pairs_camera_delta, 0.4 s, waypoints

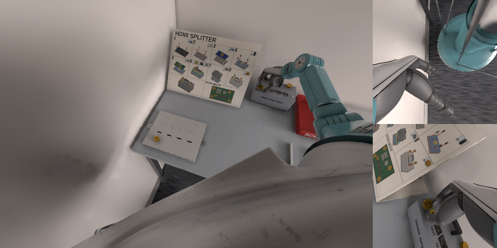R 386 -189 750, -1 53 85, -27 -82 50, 15, tips 15 25 124, 15 67 125, 7 44 74. L -208 643 579, 31 92 25, 28 16 -95, 96, tips 15 12 123, 21 -106 124, 4 -106 125. Base. Head -26 57. Camera 1479, 0 -54 -84

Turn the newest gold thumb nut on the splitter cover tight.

R: position x=-3 y=-9 z=+3 rotation rx=-0.1 ry=+0.2 rz=-0.2 grip=+1 thumb thumb_x=+0 thumb_y=+0 thumb_z=+0 index index_x=+0 index_y=+2 index_z=+1 middle middle_x=+0 middle_y=+0 middle_z=+0 | L: position x=+0 y=+0 z=+0 rotation rx=-0.4 ry=-0.1 rz=+0.1 | base forward=+0 left=+0 turn_left=+0.0 | head pan=+0.1 tilt=+0.0
